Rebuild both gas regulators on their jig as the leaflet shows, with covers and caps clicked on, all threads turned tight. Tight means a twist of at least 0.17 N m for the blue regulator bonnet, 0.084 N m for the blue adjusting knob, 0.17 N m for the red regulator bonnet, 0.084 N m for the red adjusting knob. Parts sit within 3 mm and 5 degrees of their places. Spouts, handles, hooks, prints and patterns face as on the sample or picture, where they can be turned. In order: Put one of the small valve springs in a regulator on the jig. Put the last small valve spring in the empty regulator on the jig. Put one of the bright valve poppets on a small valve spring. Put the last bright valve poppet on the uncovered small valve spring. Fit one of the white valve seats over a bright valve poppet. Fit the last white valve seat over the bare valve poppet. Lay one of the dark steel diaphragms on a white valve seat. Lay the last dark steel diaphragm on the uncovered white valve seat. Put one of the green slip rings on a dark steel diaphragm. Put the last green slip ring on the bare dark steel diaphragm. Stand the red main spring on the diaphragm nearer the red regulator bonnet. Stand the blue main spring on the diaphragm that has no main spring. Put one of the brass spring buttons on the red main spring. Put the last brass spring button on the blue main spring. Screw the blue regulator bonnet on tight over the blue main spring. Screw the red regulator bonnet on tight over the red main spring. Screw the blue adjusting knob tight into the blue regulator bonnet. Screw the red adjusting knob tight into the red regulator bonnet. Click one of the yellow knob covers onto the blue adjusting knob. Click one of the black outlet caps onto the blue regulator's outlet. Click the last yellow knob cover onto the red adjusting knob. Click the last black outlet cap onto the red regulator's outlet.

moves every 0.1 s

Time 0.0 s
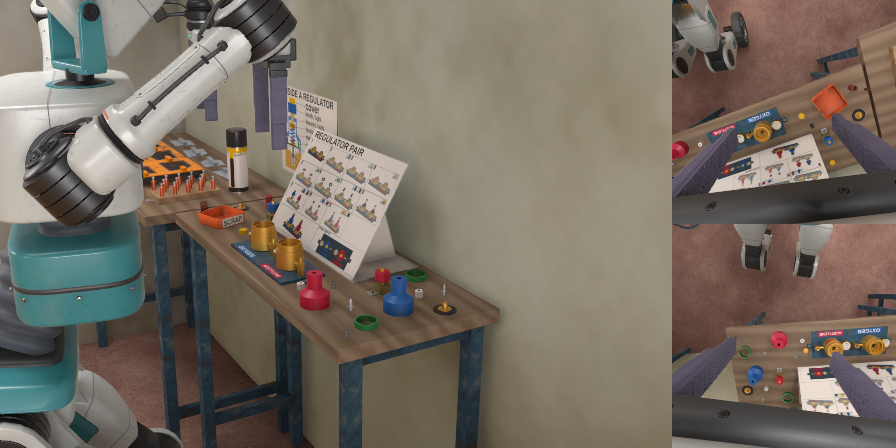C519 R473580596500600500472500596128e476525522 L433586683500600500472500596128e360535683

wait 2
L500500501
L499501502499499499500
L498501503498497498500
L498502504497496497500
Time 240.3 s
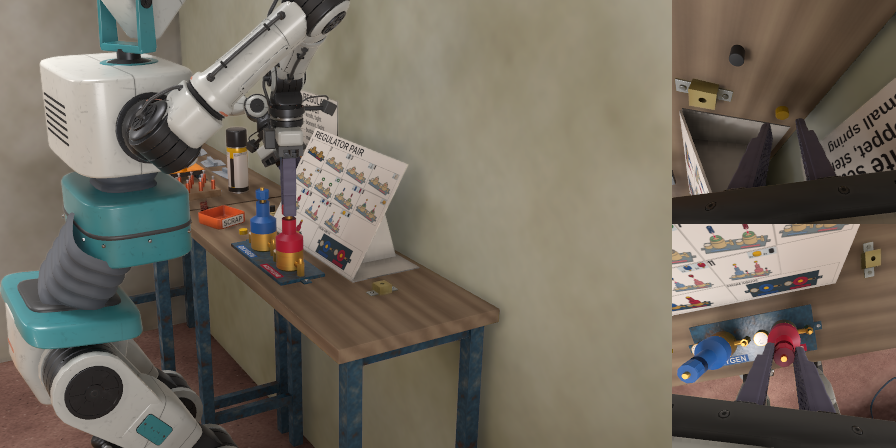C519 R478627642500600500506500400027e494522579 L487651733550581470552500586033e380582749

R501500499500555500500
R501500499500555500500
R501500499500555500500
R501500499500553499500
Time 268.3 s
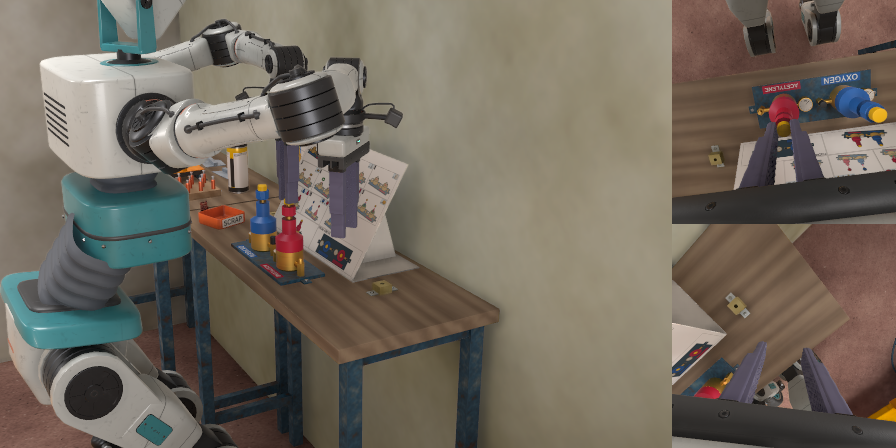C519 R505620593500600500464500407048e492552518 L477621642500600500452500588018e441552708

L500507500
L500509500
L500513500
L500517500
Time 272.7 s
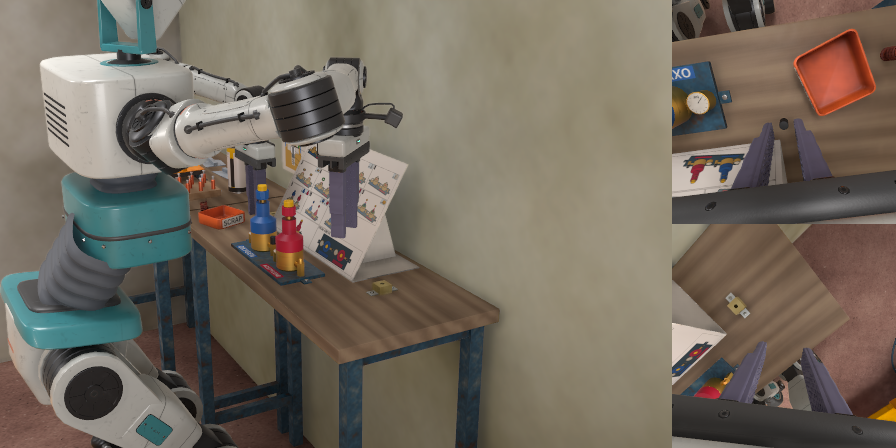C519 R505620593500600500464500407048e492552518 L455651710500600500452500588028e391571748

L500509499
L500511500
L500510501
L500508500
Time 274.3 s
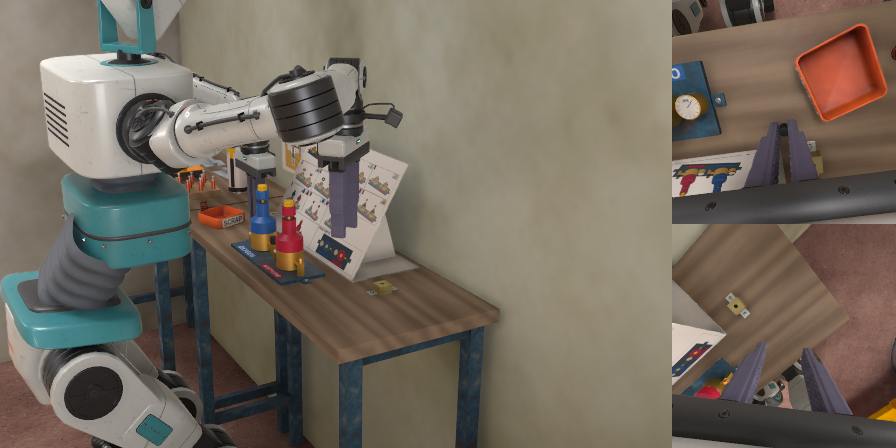C519 R505620593500600500464500407048e492552518 L455657710500600500452500588012e392574748

L501475499e499486500
L502471497
L504474493500502501500
L512483480500507501500
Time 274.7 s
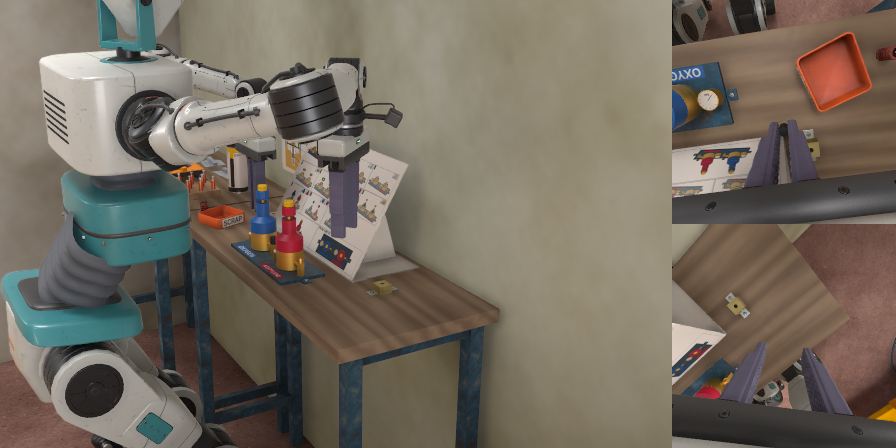C519 R505620593500600500464500407048e492551518 L456645708500600500453500588012e393568748

L521490466500514500500
L525496457500521500500
L527498454500526500500e548496478
L529498453500528499500
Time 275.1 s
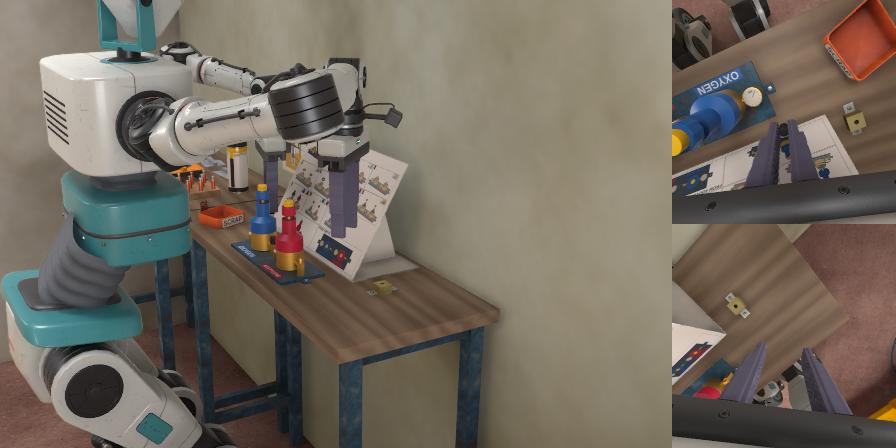C519 R505620593500600500464500407048e492551518 L466642691499600500481500598012e412567741

L529497453500529499500
L528497452499529499500
L528498452499529499500
L529498453500529499500e537498461
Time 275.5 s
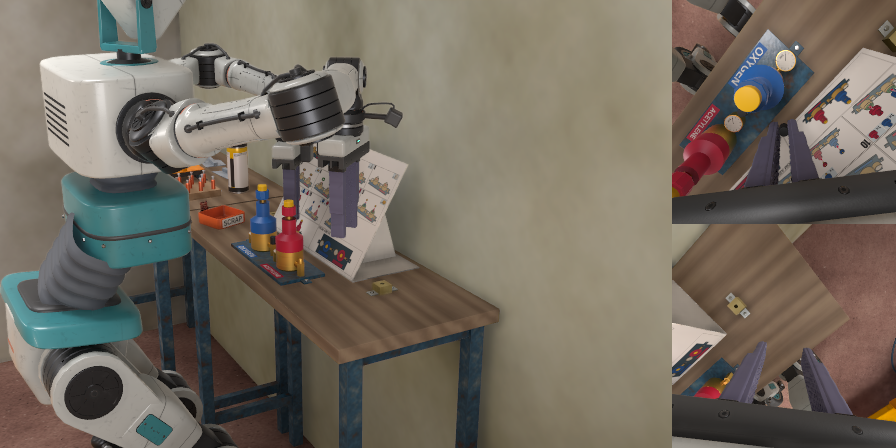C519 R505620593500600500464500407048e492551518 L479641670500600500526500597012e431567726

L528498453500528499500
L527497452500528499500
L525497452500528500500
L518498453500527500500
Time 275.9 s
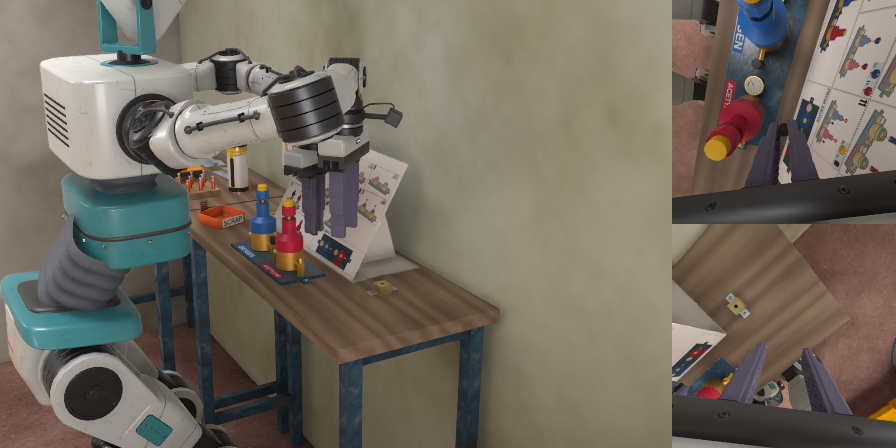C519 R505620593500600500464500407048e492552518 L491640648499600501564500577012e445568706

L509499455499525499500
L492500466499521499500e507499481
L477502479499516499500e501496497
L476508489500510499500
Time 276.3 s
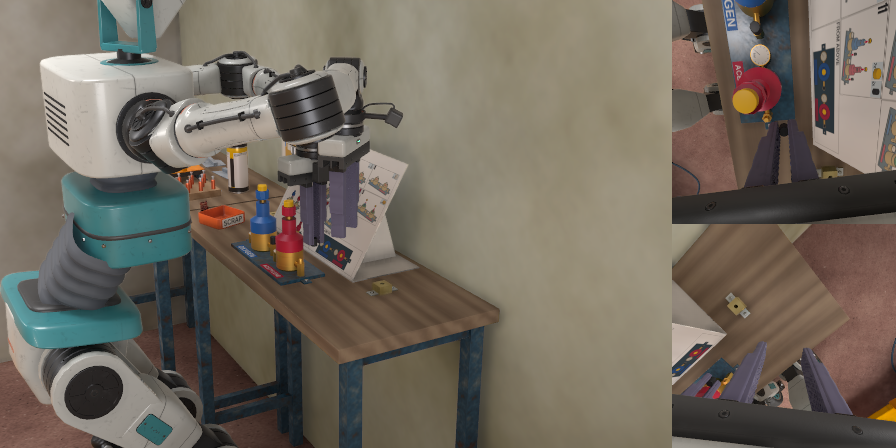C519 R505620593500600500464500407048e492552518 L488640633500600500586500552012e449567697

L482513494500505500500
L491509497
L498503499
L500501500
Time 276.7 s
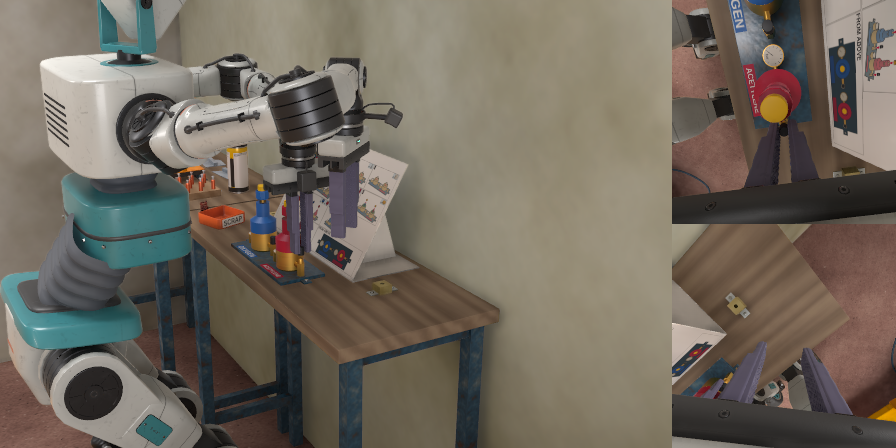C519 R505620593500600500464500407048e492552518 L484644631500600500588500548012e449569697

hold
hold
L499502501
L499504501
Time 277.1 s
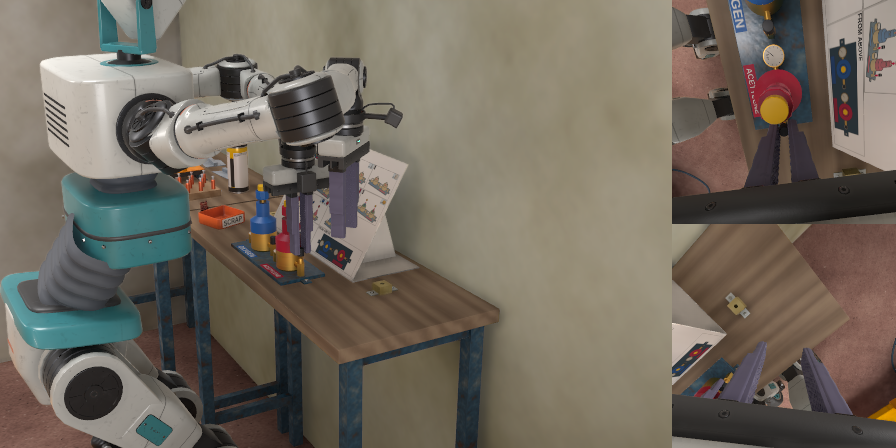C519 R505620593500600500464500407048e492552518 L483645631500600500588500548012e449569698

L500507501
L500510501
L500511500
L500510500
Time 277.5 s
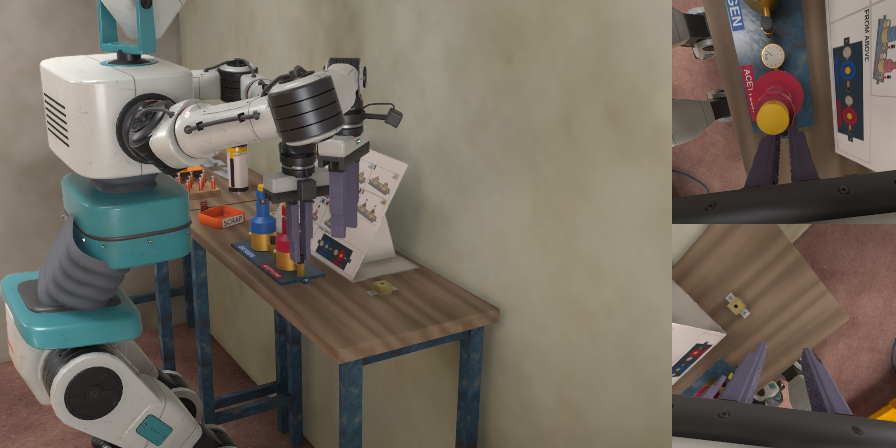C519 R505620593500600500464500407048e492552518 L483648632500600500588500548012e449572698

L500511500
L500516500
L500517500500500501500
hold
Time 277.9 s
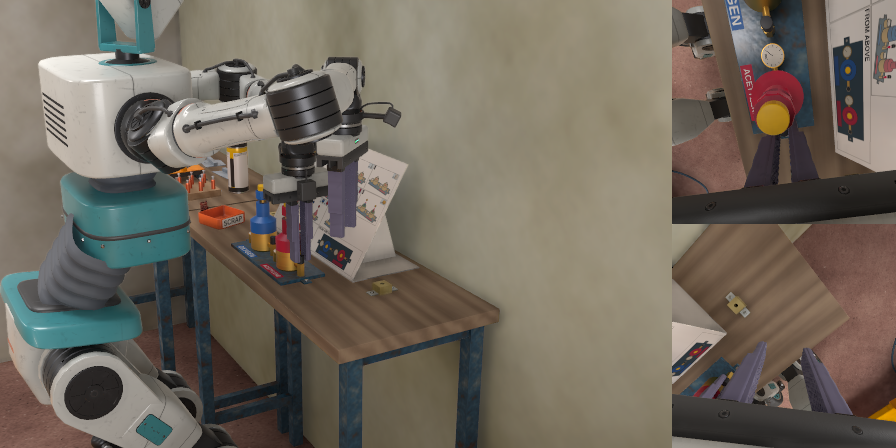C519 R504620593500600500464500407048e492552518 L483648632501600500588499548012e449572697

L500513500
L500508500
L500504500
L500500500
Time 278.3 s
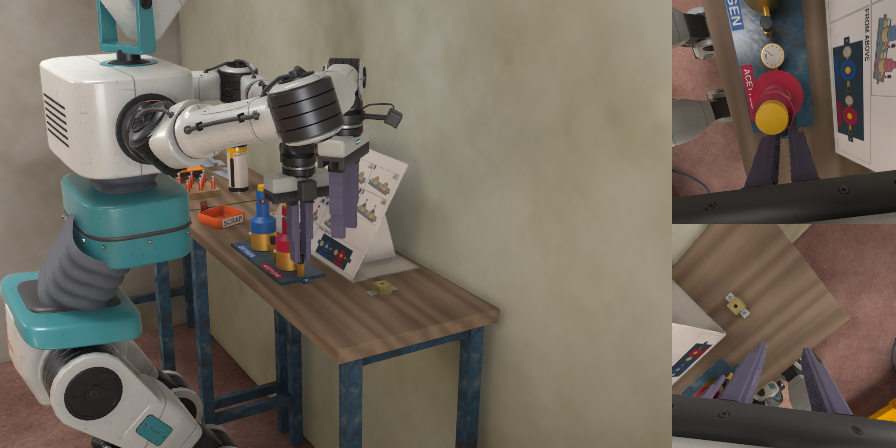C519 R505620593500600500464500407048e492552518 L483648632500600500588500548012e449572697

hold
L500499500
hold
hold
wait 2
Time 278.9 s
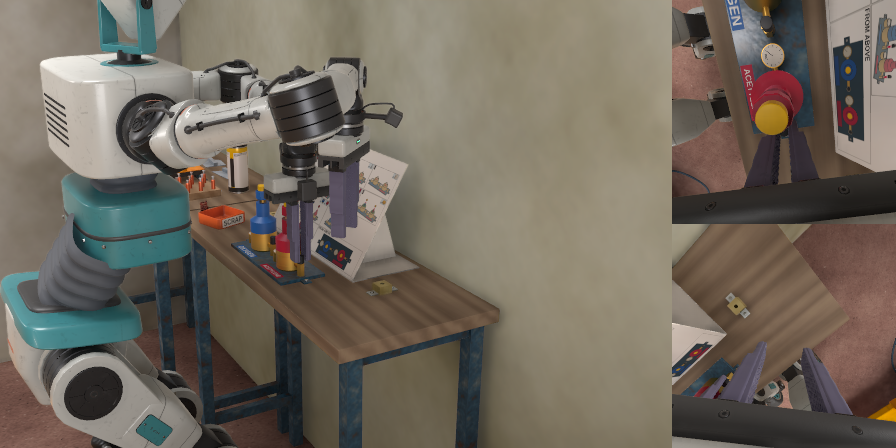C519 R505620593500600500464500407048e492552518 L483648632500600500588500548012e449572698

hold
hold
hold
L500498500500500500510
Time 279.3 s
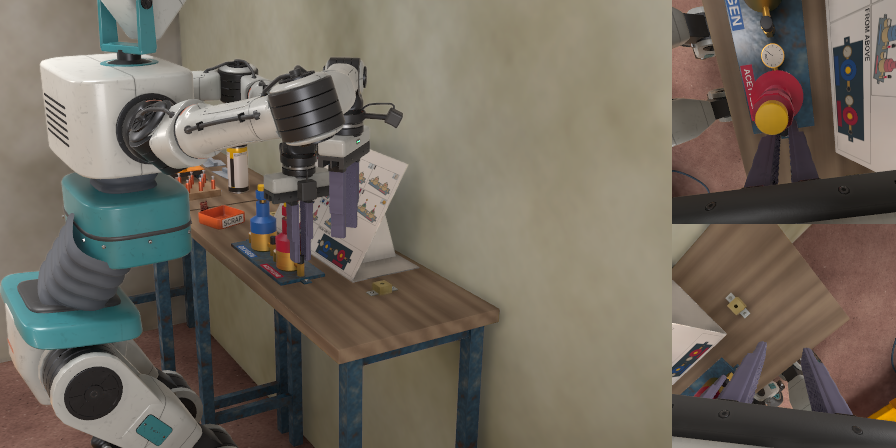C519 R505620593500600500464500407048e492552518 L483648632500600500588500548012e449572698

L500498500500500500507
hold
hold
hold
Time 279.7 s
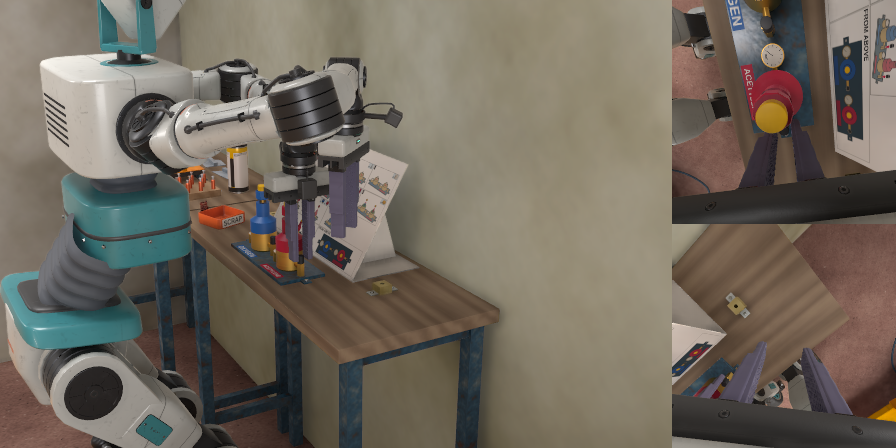C519 R505620593500600500464500407048e492552518 L483648632500600500588500548019e449572698

hold
L500495500
L500485500
L500473500500500500512
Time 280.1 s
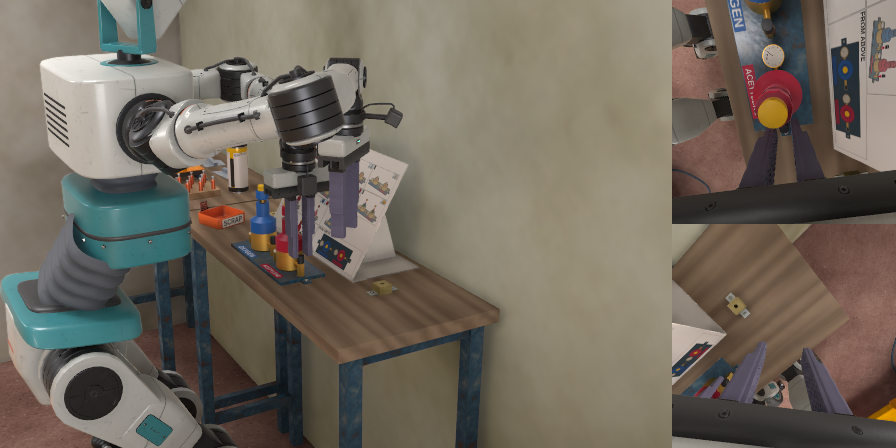C519 R505620593500600500464500407048e492552518 L483645632500600500588500548019e449570698

L500462500e499477499
L500455500
L500452500
L500452500
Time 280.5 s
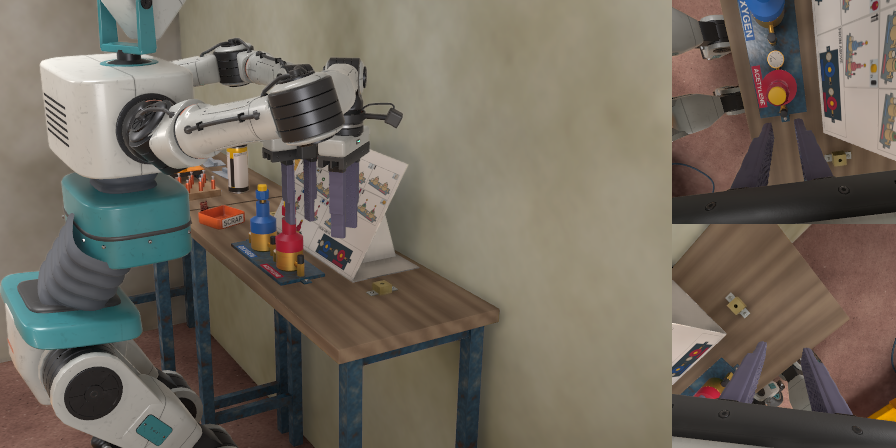C519 R505620593500600500464500407048e492552518 L483626632500600500588500548031e448560698

L500451500
L500452500
L500454500e495474493
L500461500
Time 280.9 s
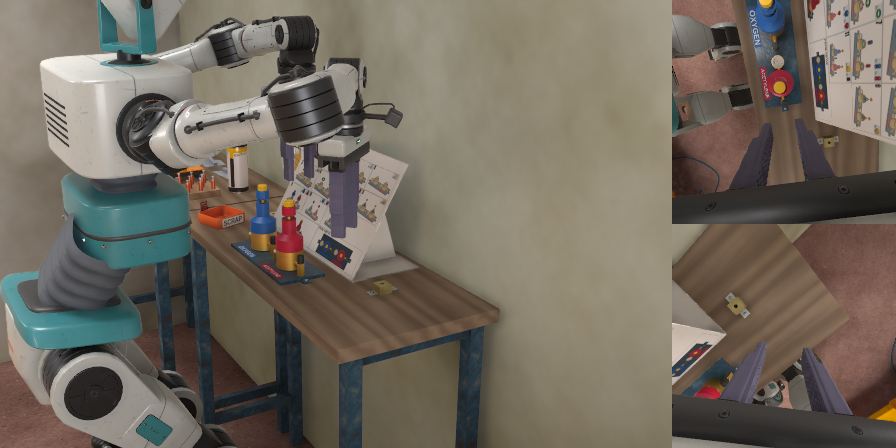C519 R505620593500600500464500407048e492552518 L483604632500600500588500548031e446550695

L500471500
L500482500e496486496
Le497490498
hold
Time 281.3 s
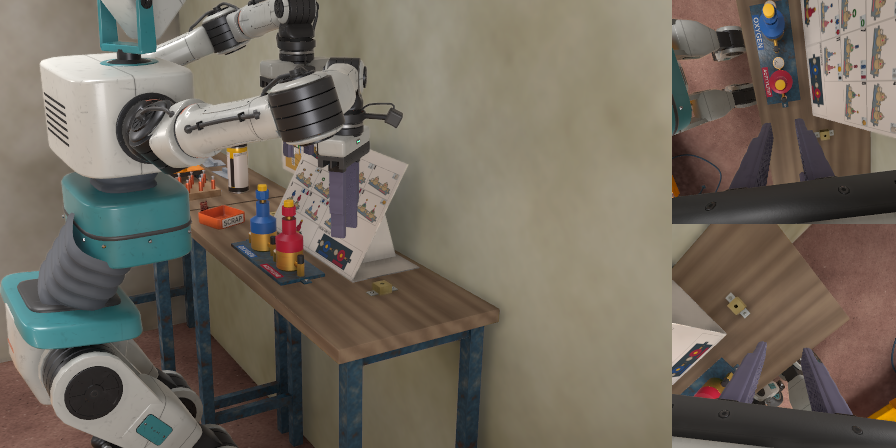C519 R505620593500600500464500407048e492552518 L483595631500600500588500548031e444544694

hold
hold
hold
hold
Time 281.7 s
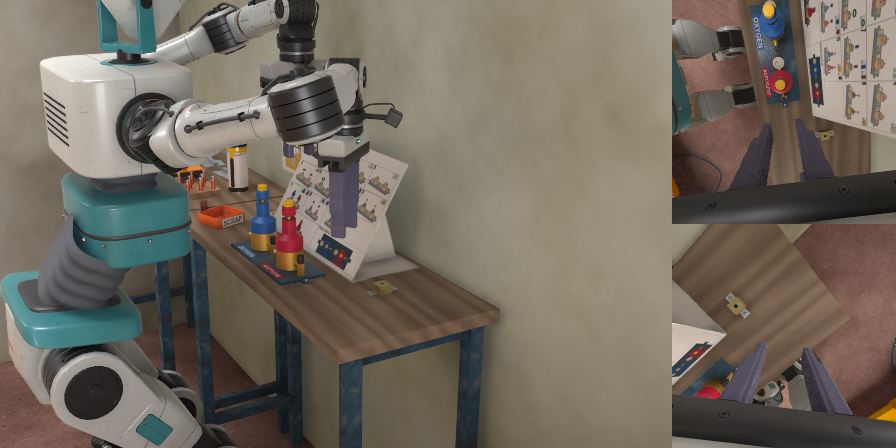C519 R505620593500600500464500407048e492552518 L483595631500600500588500548031e444544694

hold
hold
hold
hold
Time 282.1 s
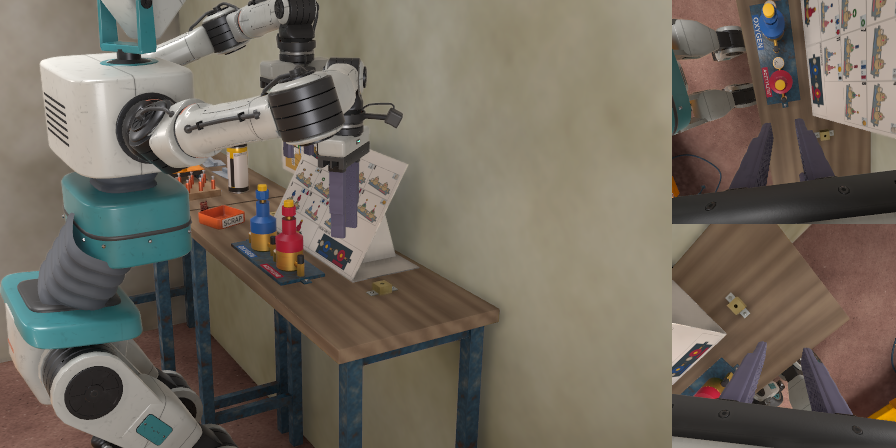C519 R505620593500600500464500407048e492552518 L483595632500600500588500548031e444544694

done
